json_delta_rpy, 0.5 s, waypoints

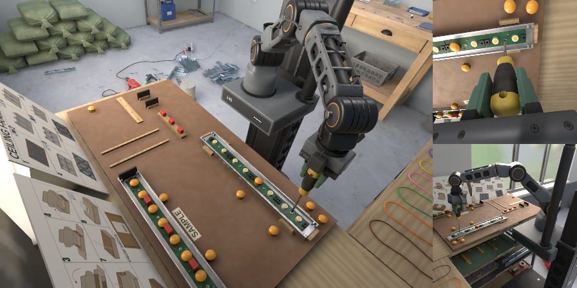R 392 468 212, 0 0 -100, -5 100 0, 31. Base. Camera 850 581 680, -50 -50 -71, -77 64 9

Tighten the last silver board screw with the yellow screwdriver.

{"arm": {"position": {"x": 0.2, "y": 0.4, "z": -6.9}, "rotation": {"roll": 0.2, "pitch": -0.1, "yaw": -34.5}, "grip": 0.23}}
